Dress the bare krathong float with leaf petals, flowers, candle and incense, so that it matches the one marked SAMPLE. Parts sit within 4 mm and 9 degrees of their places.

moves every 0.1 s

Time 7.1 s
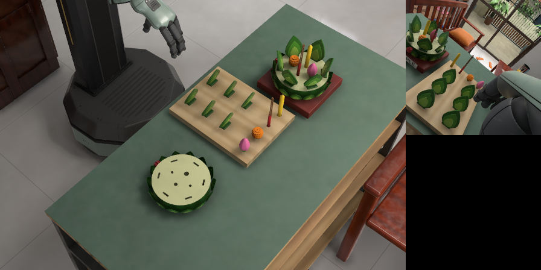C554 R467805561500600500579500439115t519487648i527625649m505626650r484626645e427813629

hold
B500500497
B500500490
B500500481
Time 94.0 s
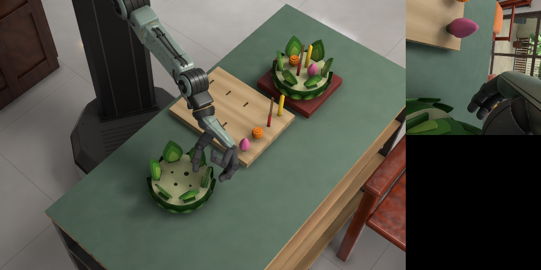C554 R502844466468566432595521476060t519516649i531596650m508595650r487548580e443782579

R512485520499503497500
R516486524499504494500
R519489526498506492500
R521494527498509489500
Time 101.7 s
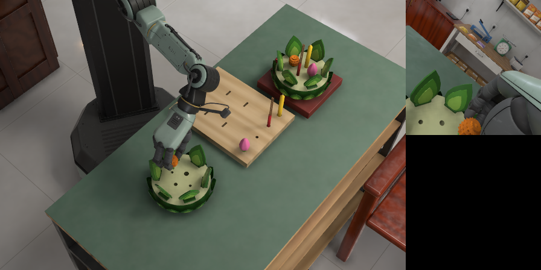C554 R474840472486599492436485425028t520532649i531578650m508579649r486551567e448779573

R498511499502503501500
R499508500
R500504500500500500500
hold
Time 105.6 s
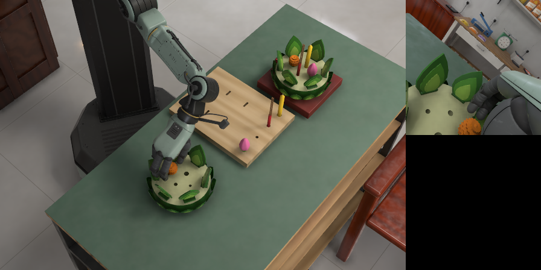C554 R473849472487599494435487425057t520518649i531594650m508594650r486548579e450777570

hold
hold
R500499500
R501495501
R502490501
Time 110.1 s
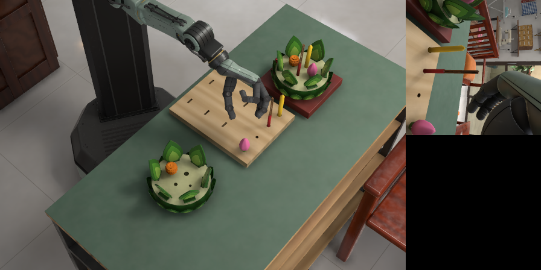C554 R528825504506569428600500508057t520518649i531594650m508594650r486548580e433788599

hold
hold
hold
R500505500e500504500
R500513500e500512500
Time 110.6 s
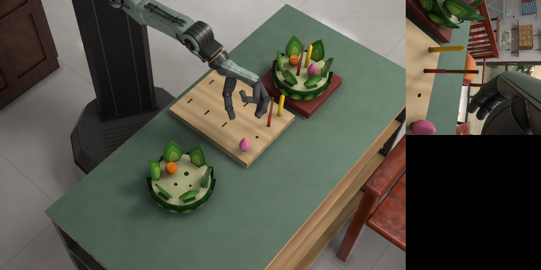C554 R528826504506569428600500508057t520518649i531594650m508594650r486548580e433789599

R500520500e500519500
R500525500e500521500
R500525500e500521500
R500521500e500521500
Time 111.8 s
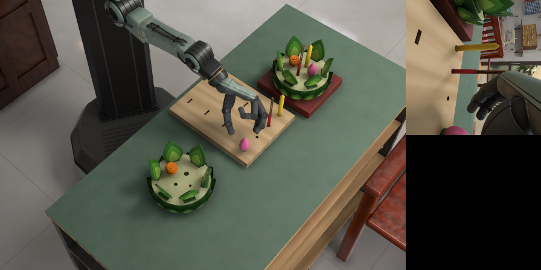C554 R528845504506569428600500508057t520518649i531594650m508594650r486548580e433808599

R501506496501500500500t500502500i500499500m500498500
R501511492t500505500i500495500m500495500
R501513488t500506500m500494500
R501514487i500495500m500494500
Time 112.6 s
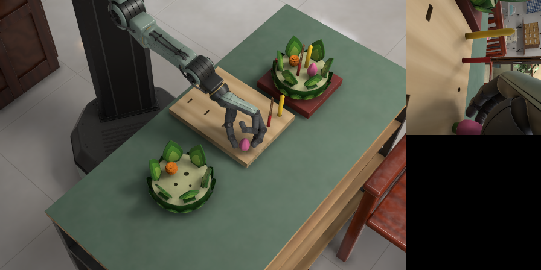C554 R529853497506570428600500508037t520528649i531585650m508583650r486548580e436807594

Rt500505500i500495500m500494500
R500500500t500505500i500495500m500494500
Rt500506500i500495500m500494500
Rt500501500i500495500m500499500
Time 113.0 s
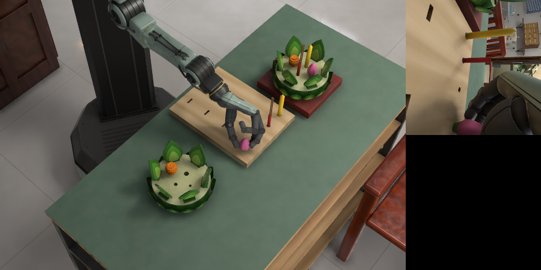C554 R529854497506570429600500508027t520532649i531579650m508577651r486548580e436807594

Rt500502499i500499500m500498499
R500500500t500508498i499497499m500496498r500500499
R500496500t501515496i499495498m500493497r500500497
R500490500t501518496i499493498m500491497r500500496
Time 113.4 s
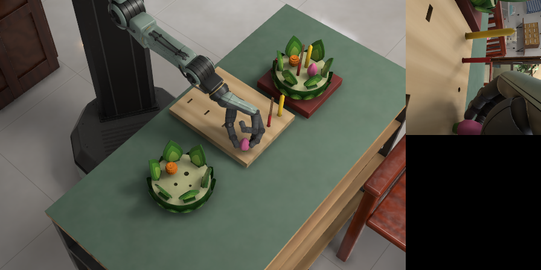C554 R529853497506570429600500508025t520533649i531578650m508576650r486548578e436807594

R500485500
R500483500i499493498r500500496
R500485499
R500488499m499491496r500500497
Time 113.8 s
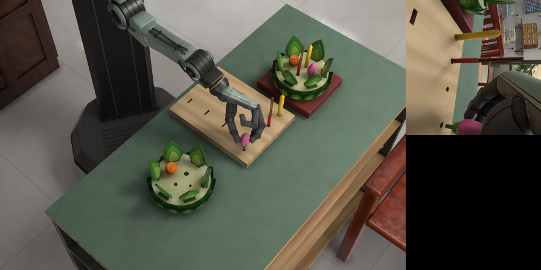C554 R529846497506570429600500508024t520534649i531578650m508576650r487548574e436807594

R500493500r500501497
hold
Rr500501497
hold
R500499499r500501498
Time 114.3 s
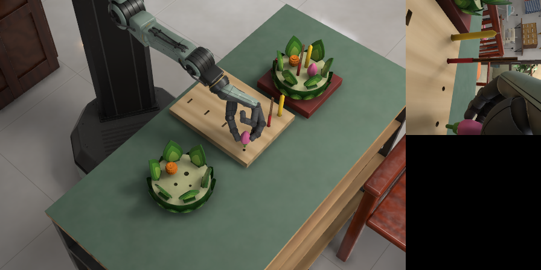C554 R529845497506570429600500508024t520533649i531577650m508576650r486549569e437807594

R500494498501500500500
R499488495501499501500
R496478488500496503500r500502499
R494469481500493505500
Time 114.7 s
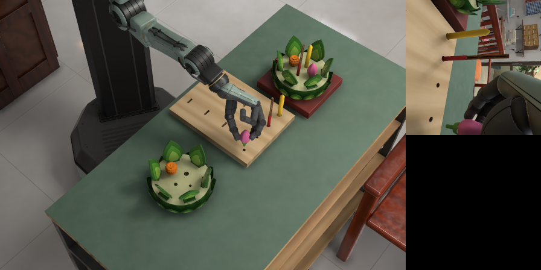C554 R528839495506570429599502511024t520533649i531577650m508576650r486551568e438806592

R491462475501490507500
R486461471501487509500
R482462470500485508500
R478465470500484507500
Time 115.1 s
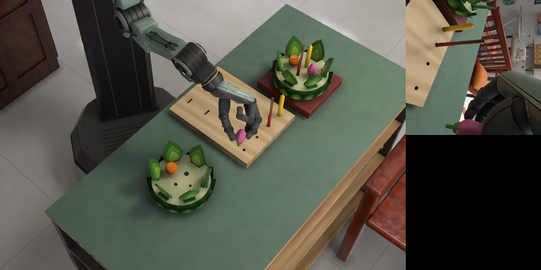C554 R523823483512571431595513530024t520533649i531577650m508576650r486552568e443802578

R474472471500483507500
R470481471501483506500
R467492472502483504500
R465503473502483501500
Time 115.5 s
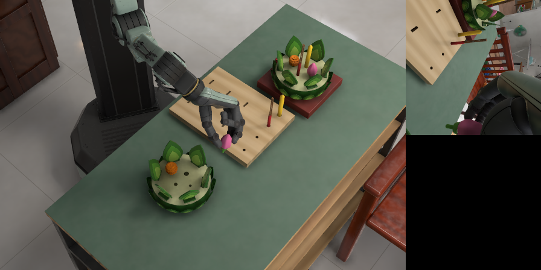C554 R510814471524573436582520553024t520533649i531577650m508576650r486552568e442795562

R464514476503485499500
R465522480504487498500
R469528486504489496500
R473532491505492494500
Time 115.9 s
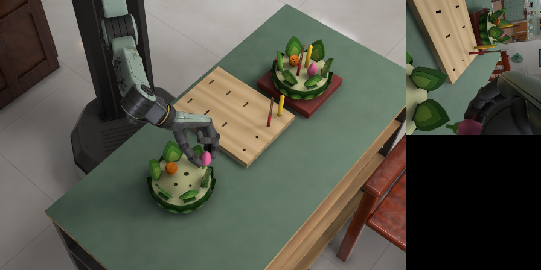C554 R496823463540574446570514570024t520533649i531577650m508576650r486552568e436790551

R476534495505494493500
R479532497504496493500
R484528499503497495500
R489523500502498497500
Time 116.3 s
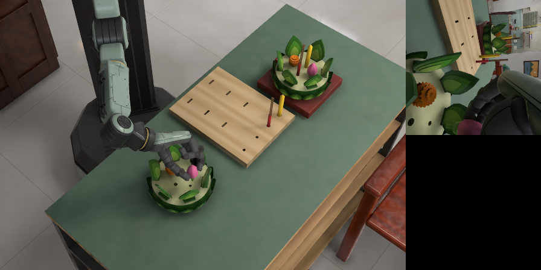C554 R487837461551573454565502576024t520533649i531577650m508576650r486552568e430787547

R495516500
R499509500
R500504500
hold
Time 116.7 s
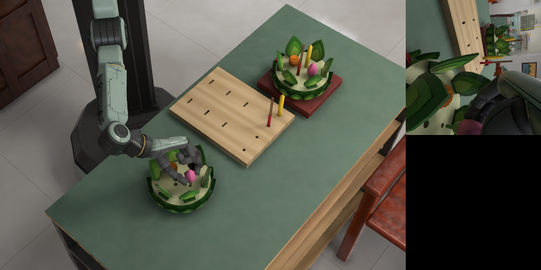C554 R486842461552573455565501576024t520533649i531577650m508576650r486552568e429786546

hold
hold
R500502501
R500504500499500501500
R500505500
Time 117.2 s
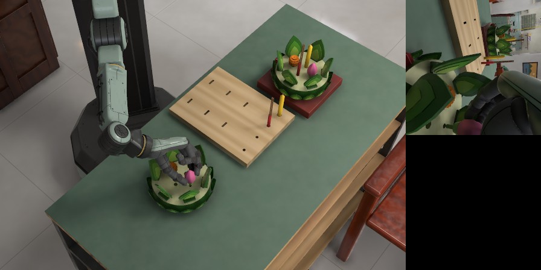C554 R486843461552573455565502576024t520533649i531577650m508576650r486552568e429786546

R500504500
R500503500
R500503500
hold
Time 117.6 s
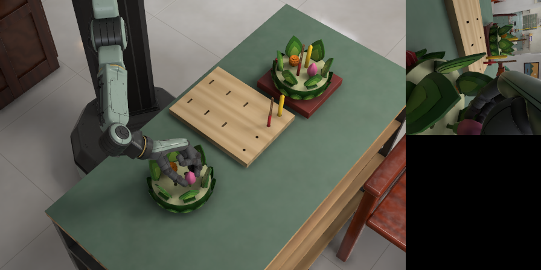C554 R486845461551573455565502576024t520533649i531577650m508576650r486552568e429786546

hold
hold
R499503500
R499507500
R500509500t500516495m500492497
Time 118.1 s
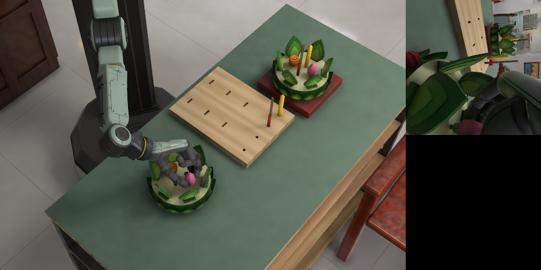C554 R486847462551573455565502576024t520533649i531577650m508576650r486552568e429786545

R500507500
R500504500
R500501500
hold
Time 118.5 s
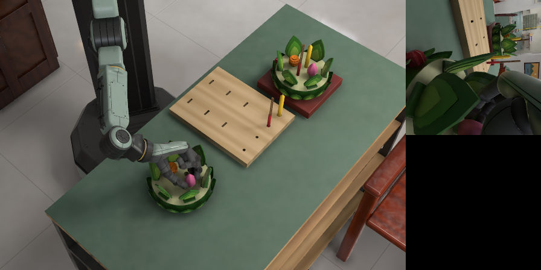C554 R486848462552573455565502576024t520533649i531577650m508576650r486552568e429785545

hold
Rt500512497i499495498m500494498
Rt500504499i500498499m500498499
Rt500499500i500501500m500501500
hold
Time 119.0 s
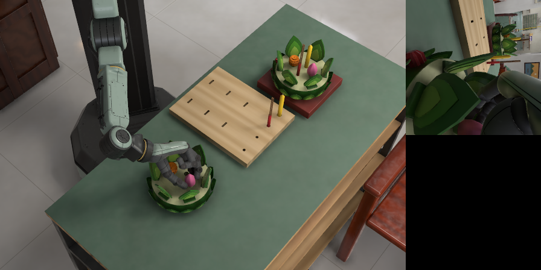C554 R486848462551573455565502576026t519532649i531578650m508576650r486552568e429786545

Ri500501500m500501500
Rt500499500i500501500m500501500
Rt500497500i500503500m500503500
Rt500493500i500507501m500509500r500498503
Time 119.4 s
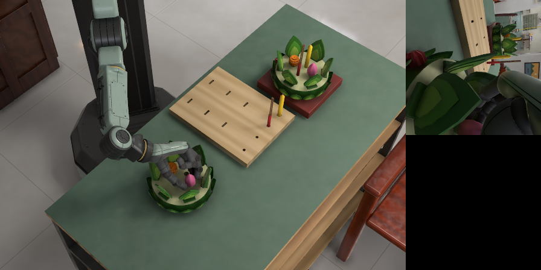C554 R486849462551573455565502576031t519530649i531581650m508579650r486552568e429786545

Rt500495500i500505500m500507500r500499506
Rt500498500r500499506
Ri500501500r500499507
Rr500499506
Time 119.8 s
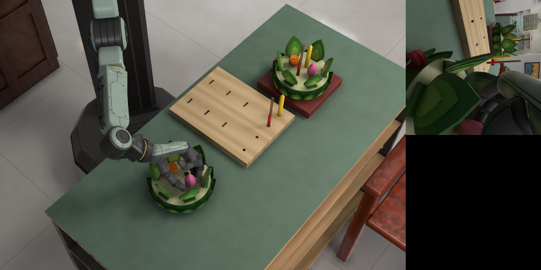C554 R486849462551573455565502576040t519526649i531585650m508585650r487550576e429786545

Rt500501500r500498505
hold
R499499501
R497496502
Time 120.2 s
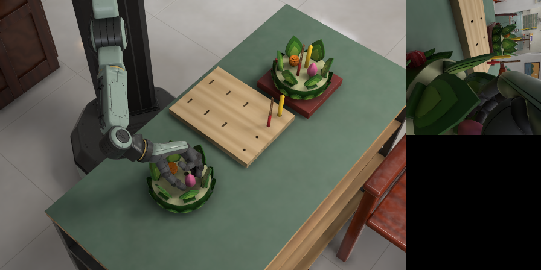C554 R486848462551573455565502576039t519527649i531585650m508585650r487548579e429786545

R495492505
R493486508
R493480510499499500500
R499476510498498500500
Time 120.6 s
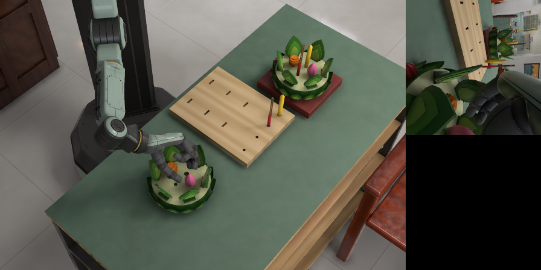C554 R483841465552572454564503577039t519527649i531585650m508585650r487548579e428790550

R507475509497497500500
R516474509496495500500
R522473508494494500500
R525472509494494500500
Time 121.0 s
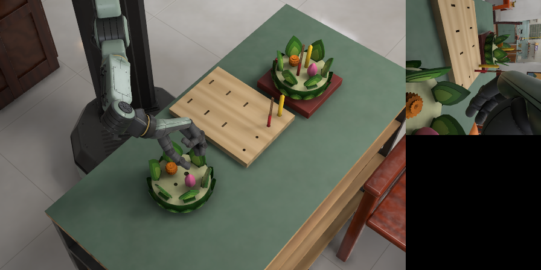C554 R491829469555569452558509581039t519527649i531585650m508585650r487548579e430792554

R528470512494494500500
R531468516493494499500
R533468519492494498500
R534469523493494498500
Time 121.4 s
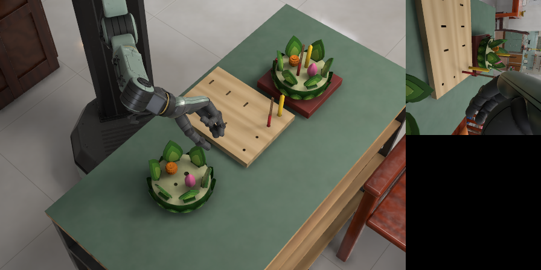C554 R504815476559563450551518584039t519527649i531585650m508585650r487548579e435793557

R535471528494494498500
R536476532494495497500
R536481534495496497500
R536487537497497496500
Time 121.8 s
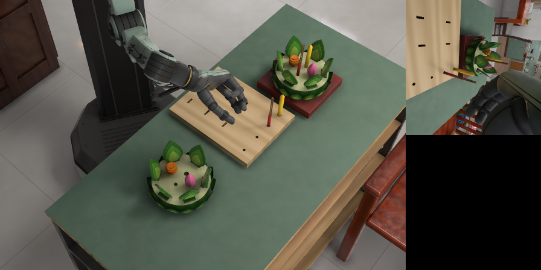C554 R521805491564557449547523585039t519527649i531585650m508585650r487548579e441796563

R535494538499498495500
R533503540501500495500
R532510541502501495500
R529517542504501495500
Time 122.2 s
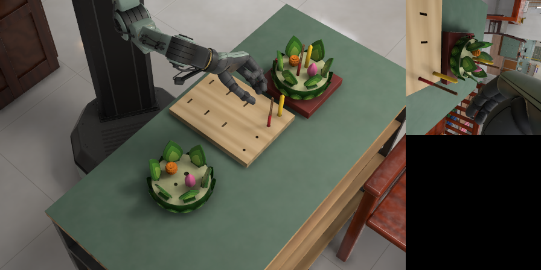C554 R536807509568554449549519585039t519527649i531585650m508585650r487548579e443801575

R526523540505502495500
R522528538506504496500
R517531536507504497500
R513532534506504497500
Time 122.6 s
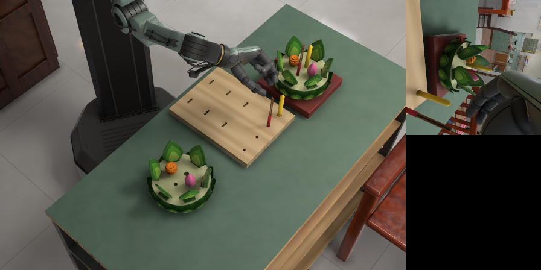C554 R545819525567555451554509584039t519527649i531585650m508585650r487548579e440805588

R510531531506504498500
R508530526505504498500
R508529520504504498500
R508528513504503499500
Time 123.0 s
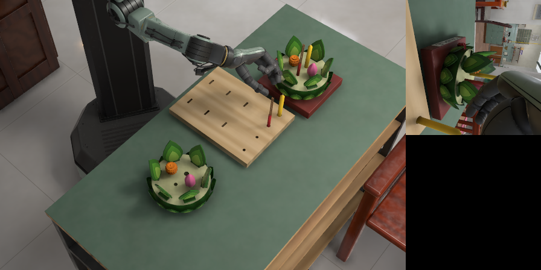C554 R549832536565557450560502580039t519527649i531585650m508585650r487548579e435808597

R507524506503502499500
R506517501
R504511498
R502505497
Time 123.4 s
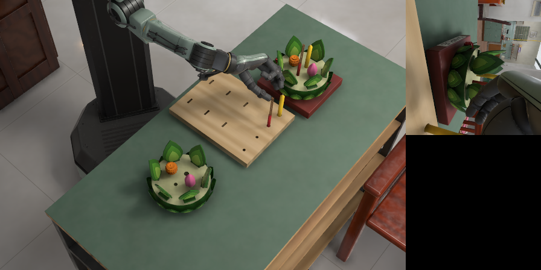C554 R551839536565557450561500579039t519527649i531585650m508585650r487548579e435808597

hold
hold
hold
R504503497t500504500i500496500m500496500
R509507494t500505500i500494500m500494500
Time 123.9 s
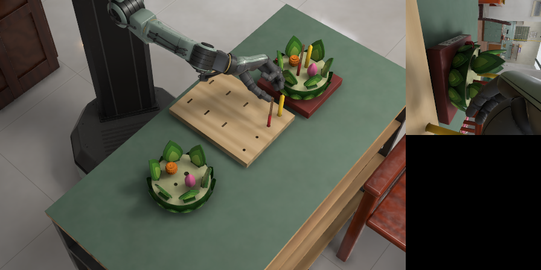C554 R552839535565557450561500579038t519528649i531585650m508585650r487548579e436807596

R512510492t500505500i500494500
R512512491t500504500i500494500m500494500
R510511493t500504500i500494500m500494500
R507508494t500504500i500494500m500494500
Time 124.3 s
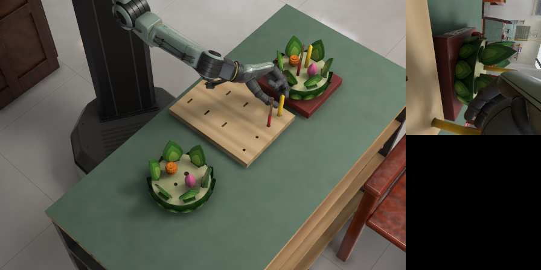C554 R557844532565557450561500579024t520534649i531577650m508577650r487548579e441806593

R503504497t500504500i500494500m500494500
R501501499t500504500i500494500m500494500
Rt500505500i500494500m500494500
Rt500505500i500493500m500494500
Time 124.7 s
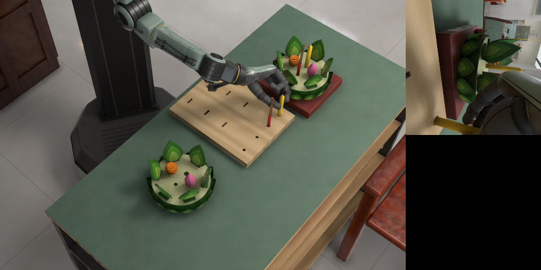C554 R558845531565557450561500580012t520538649i531569651m508569650r487548579e442806592

Rt500505500i500493500m500494500
Rt500502499i499497499m500498499
Rt501509498i499496498m500497498r500500499
R500500500t501515495i498495497m500495496r500500496
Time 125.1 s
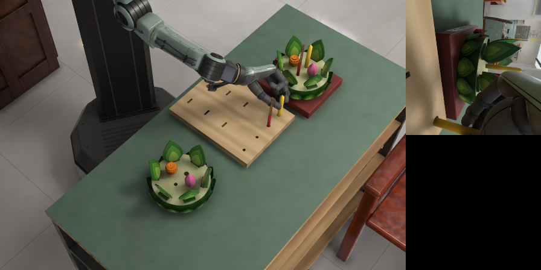C554 R558845531565557450561500580009t520538649i531567651m508567650r487548579e442806592

R500495500t502518494i498492496m500493496
R500490500i498492497r500500496
R500485500i498490497m499492497r500500497
R500483500r500500497
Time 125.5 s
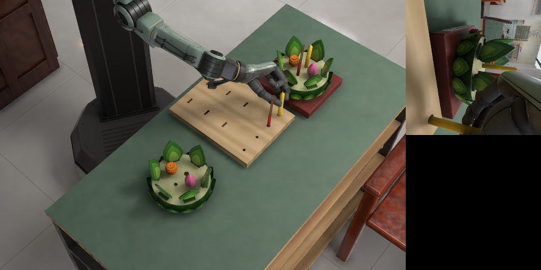C554 R558841531565557450561500580007t520541648i531567650m509567650r487548574e442806592

R500485500r500501497
R500489500
R500493500r500501497
hold
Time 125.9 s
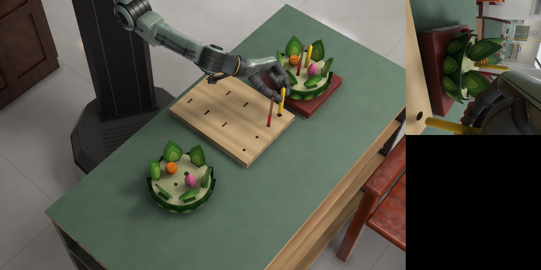C554 R558836531565557450561500579007t520540648i531567651m508566650r487549571e442806592

Rr500501497
hold
hold
R498496500r500502499
R495491500499501501500
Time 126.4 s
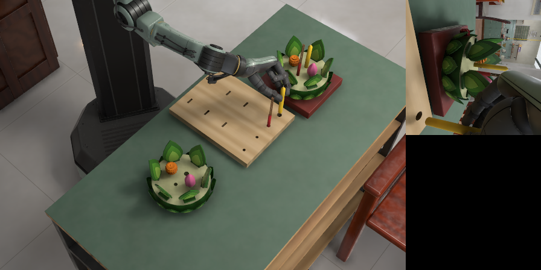C554 R558835531565557450561500579007t520540648i531567651m508566650r486551568e441806592

R488486500499503501500
R482482499500504501500
R474481499500505502500
R469480498500507503500
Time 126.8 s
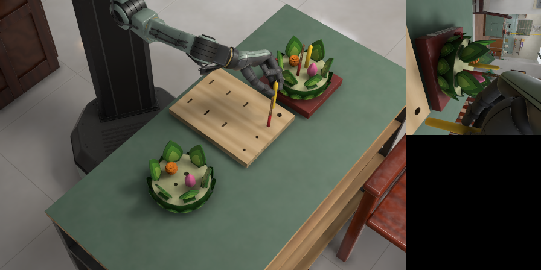C554 R550828531561558446565502576007t520540648i531567651m508566650r486552567e437807595

R465480497500510503500
R462479495500512503500
R459479492500513503500
R457479489500515502500
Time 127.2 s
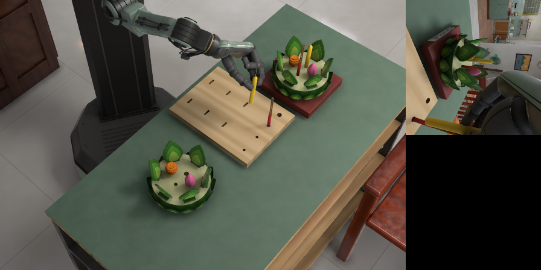C554 R532819528549561437577504564007t520540648i531567651m508566650r486552567e429809602

R458481486500517502500
R460484483500518502500
R464487481500519502500
R467491479500519502500
